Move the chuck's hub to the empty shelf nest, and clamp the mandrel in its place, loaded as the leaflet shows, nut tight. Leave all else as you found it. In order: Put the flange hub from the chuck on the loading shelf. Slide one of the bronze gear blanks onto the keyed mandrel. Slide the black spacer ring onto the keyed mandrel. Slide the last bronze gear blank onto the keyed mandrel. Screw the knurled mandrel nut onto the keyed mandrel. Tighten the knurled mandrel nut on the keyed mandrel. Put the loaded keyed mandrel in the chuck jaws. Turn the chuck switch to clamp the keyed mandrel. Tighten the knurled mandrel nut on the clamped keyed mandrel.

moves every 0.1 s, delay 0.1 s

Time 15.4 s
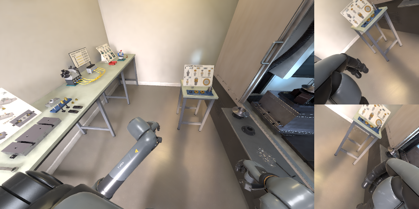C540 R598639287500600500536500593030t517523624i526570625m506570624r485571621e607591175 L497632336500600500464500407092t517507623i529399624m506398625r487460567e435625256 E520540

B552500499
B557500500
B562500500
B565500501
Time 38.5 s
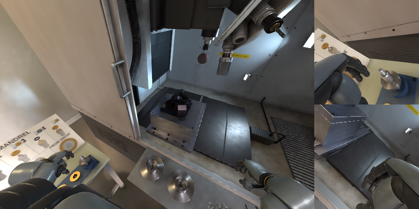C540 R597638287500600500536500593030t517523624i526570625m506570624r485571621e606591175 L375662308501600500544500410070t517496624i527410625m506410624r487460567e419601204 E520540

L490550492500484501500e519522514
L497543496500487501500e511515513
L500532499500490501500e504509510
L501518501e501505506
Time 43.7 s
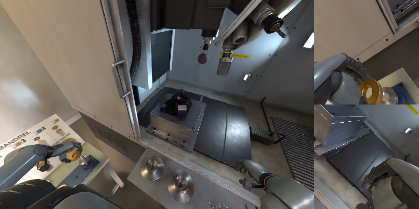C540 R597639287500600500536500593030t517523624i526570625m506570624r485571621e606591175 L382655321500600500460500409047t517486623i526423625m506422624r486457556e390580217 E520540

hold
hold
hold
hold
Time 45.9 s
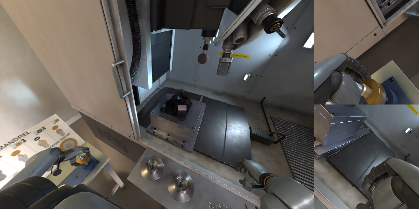C540 R597639287500600500536500593030t517523624i526570625m506570624r485571621e606591175 L384674323500600500453500412048t517487623i526423624m506423624r486457556e393591224 E520540

Lt500501500i500498500m500498500
L500501499t500502500i500497500m500497500
Lt500502500i500497500m500497500
Lt500505500i501494500m500494500r500501504
Lt500503500r500503506
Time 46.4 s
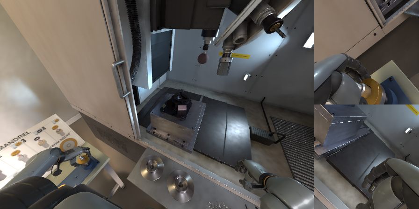C540 R597639287500600500536500593030t517523624i526570625m506570624r485571621e606591175 L384675322500600500453500412053t517489623i527420625m506419625r486457556e393592224 E520540

Lm500497500r500502507
Lr500501506
L499492500500498500500r500500505
L498477498500496500500t500499500
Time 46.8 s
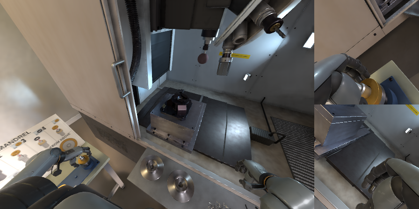C540 R597639287500600500536500593030t517523624i526570625m506570624r485571621e606591175 L384675322500600500453500412061t517492623i527415624m506415624r487460563e393592224 E520540

L496464493500492500500
L493457486500486500500e508487471
L488459477500482500500e523502465
L482466467500481500500e536515465
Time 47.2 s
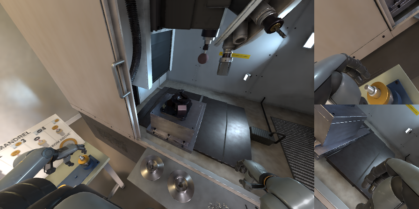C540 R597639287500600500536500593030t517523624i526570625m506570624r485571621e606591175 L381658318500600500468500405060t517492623i527415624m506415624r487460567e398587211 E520540

L478476460500482500500t500497500i500502500m500501500e544521469
L476486457500482500500t500493500i500504500m500503500r500500499e547524477
L476496455499482499500t500498500i500502500m500501500r500501500e543519483
L476506454499482499500t500501500m500501500r500500501e534508484
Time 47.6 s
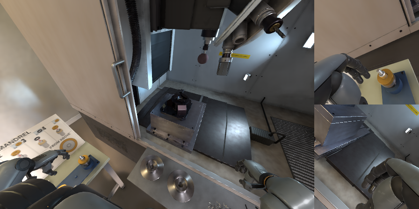C540 R597639287500600500536500593030t517523624i526570625m506570624r485571621e606591175 L371649301500600501496501400054t517488624i527417624m506416625r487460566e417596200 E520540

L476515455499481500500i500499500r500500501
L477522458499481500500
L479529463500482500500
L482536468500482500500
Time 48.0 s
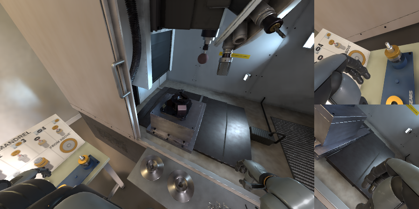C540 R597639287500600500536500593030t517523624i526570625m506570624r485571621e606591175 L362655284500600500521500402056t517490623i527417624m506417625r487460567e425597196 E520540

L487542475499482500500
L491547482499482501500
L495546489500484501500e511514510
L498538495500487501500e503508507
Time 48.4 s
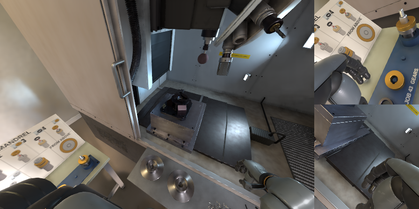C540 R597639287500600500536500593030t517523624i526570625m506570624r485571621e606591175 L355672272500600500547500412057t517490623i527417624m506417625r487460567e434603198 E520540

L499524498500492501500
L500511500500497500500
hold
hold
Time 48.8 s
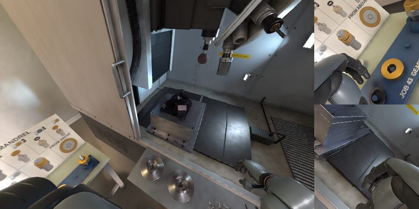C540 R597639287500600500536500593030t517523624i526570625m506570624r485571621e606591175 L354684271500600501558500419057t517490623i527417624m506417625r487460567e435605200 E520540

hold
L501508501
L502516501t500497500i500503500m500503500
L502518501t500491500i499509500m500508500
L501516501t500488500i499512500m500512500
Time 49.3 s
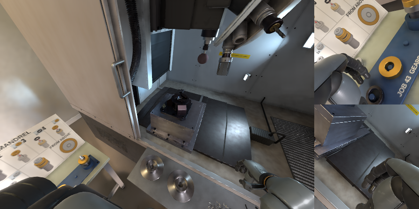C540 R597639287500600500536500593030t517523624i526570625m506570624r485571621e606591175 L355687271500600500558500419056t517490623i527417624m506417625r487460567e434606202 E520540

L500509500t500489500i499512500m500512500
Lt500490500i499512500m500512500
Lt500501500i500499500m500500499
L500501500t501496499i500500499m500500499r500500499
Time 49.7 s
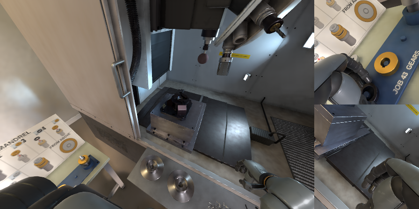C540 R597639287500600500536500593030t517523624i526570625m506570624r485571621e606591175 L355691271500600500558500419036t516481624i526429625m506428625r487460567e434608203 E520540

Lt501491498i500501499m500501498r500500497
Lt501489498i500503499m500504499
Li500504500r500500497
Lt501490498i500506499m500506499r500500497
